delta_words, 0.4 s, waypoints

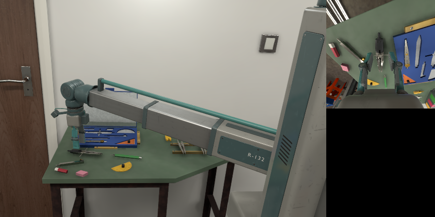R -309 581 1050, 6 100 -1, 17 0 98, 41. Camera 630, 2 36 93, 100 -6 0

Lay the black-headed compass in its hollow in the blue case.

R down 28 near 3 cw 1
